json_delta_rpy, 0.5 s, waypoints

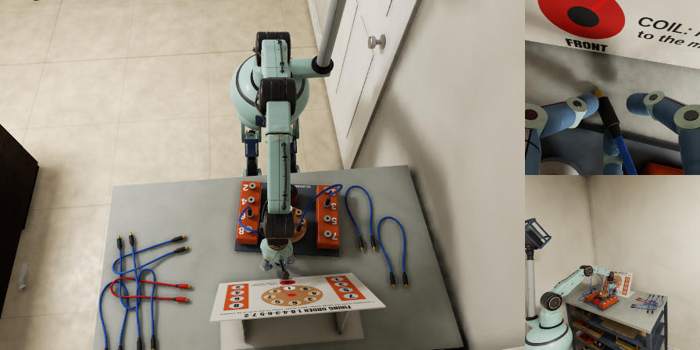R 662 -56 32, 8 -2 -100, -35 -94 -1, 30, tips 0 -23 146, 20 12 147, -20 12 147. Base. Camera 1010 -122 1213, -49 4 -87, 8 100 0

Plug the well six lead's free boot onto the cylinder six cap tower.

{"arm": {"position": {"x": -1.4, "y": 0.0, "z": -2.5}, "rotation": {"roll": 0.4, "pitch": -0.1, "yaw": -1.2}, "grip": 0.16, "thumb": {"thumb_x": 0.0, "thumb_y": 4.0, "thumb_z": -1.0}, "index": {"index_x": -5.0, "index_y": -3.0, "index_z": -2.0}, "middle": {"middle_x": 5.0, "middle_y": -3.0, "middle_z": -2.0}}, "base": {"forward": 0.0, "left": -0.1, "turn_left": 0.0}}
